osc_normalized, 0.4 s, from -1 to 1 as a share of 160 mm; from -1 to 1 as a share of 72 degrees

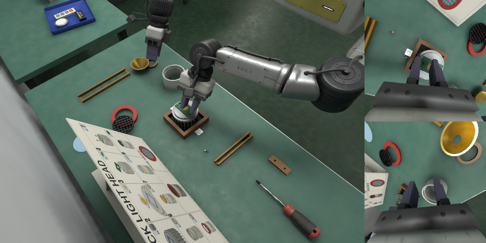R 573 -280 947, 42 7 -91, -68 -63 -37, 36. L 621 -26 925, 45 5 -89, 32 -94 11, 22. Base. Camera 917 358 1537, -32 -47 -82, -76 64 -7

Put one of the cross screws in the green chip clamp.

[0.000, 0.000, 0.000, 0.000, 0.000, 0.000, 0.22, -0.049, 0.118, -0.004, -0.077, 0.050, 0.206, 0.52, 0.000, 0.000, 0.000]
